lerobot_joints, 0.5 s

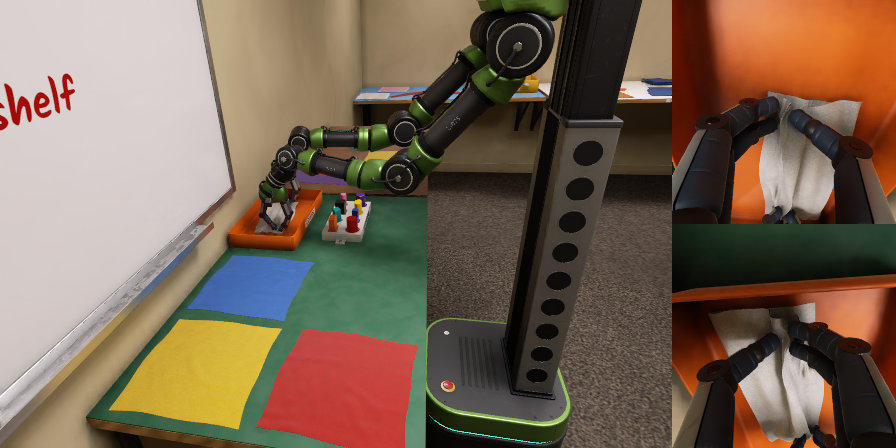R joints -11 38 55 -7 -54 -170, 750 -107 26, 0 0 -100, -100 -4 0, 8, tips 0 -13 145, 12 12 146, -12 12 146. L joints -14 33 64 -14 -59 -159, 717 86 24, 0 0 -100, 100 8 0, 10, tips 0 14 145, 12 -13 146, -12 -13 146. Torso joints 599. Base. Camera 251 1170 614, 22 -86 -46, -97 -22 -6
{"right_j1.pos": -10.5, "right_j2.pos": 38.4, "right_j3.pos": 54.8, "right_j4.pos": -6.6, "right_j5.pos": -53.6, "right_j6.pos": -169.7, "right_grip.pos": 6, "right_thumb_x.pos": 0.0, "right_thumb_y.pos": -13.0, "right_thumb_z.pos": 145.3, "right_index_x.pos": 11.5, "right_index_y.pos": 12.1, "right_index_z.pos": 146.3, "right_middle_x.pos": -11.5, "right_middle_y.pos": 11.7, "right_middle_z.pos": 146.2, "left_j1.pos": -14.0, "left_j2.pos": 32.9, "left_j3.pos": 63.9, "left_j4.pos": -13.7, "left_j5.pos": -58.7, "left_j6.pos": -158.5, "left_grip.pos": 8, "left_thumb_x.pos": 0.0, "left_thumb_y.pos": 14.0, "left_thumb_z.pos": 145.0, "left_index_x.pos": 11.5, "left_index_y.pos": -13.0, "left_index_z.pos": 146.1, "left_middle_x.pos": -11.5, "left_middle_y.pos": -13.3, "left_middle_z.pos": 146.3, "t1.pos": 599.2, "forward.pos": 0.0, "left.pos": 0.0, "turn_left.pos": 0.0}

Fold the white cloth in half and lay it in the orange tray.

{"right_j1.pos": -10.5, "right_j2.pos": 38.2, "right_j3.pos": 55.0, "right_j4.pos": -6.6, "right_j5.pos": -53.7, "right_j6.pos": -169.6, "right_grip.pos": 14, "right_thumb_x.pos": 0.0, "right_thumb_y.pos": -17.9, "right_thumb_z.pos": 145.6, "right_index_x.pos": 11.5, "right_index_y.pos": 16.8, "right_index_z.pos": 146.3, "right_middle_x.pos": -11.5, "right_middle_y.pos": 16.8, "right_middle_z.pos": 146.3, "left_j1.pos": -14.1, "left_j2.pos": 32.7, "left_j3.pos": 63.9, "left_j4.pos": -13.8, "left_j5.pos": -58.6, "left_j6.pos": -158.4, "left_grip.pos": 14, "left_thumb_x.pos": 0.0, "left_thumb_y.pos": 18.8, "left_thumb_z.pos": 145.3, "left_index_x.pos": 11.5, "left_index_y.pos": -17.4, "left_index_z.pos": 146.4, "left_middle_x.pos": -11.5, "left_middle_y.pos": -17.6, "left_middle_z.pos": 146.7, "t1.pos": 599.2, "forward.pos": 0.0, "left.pos": 0.1, "turn_left.pos": 0.0}
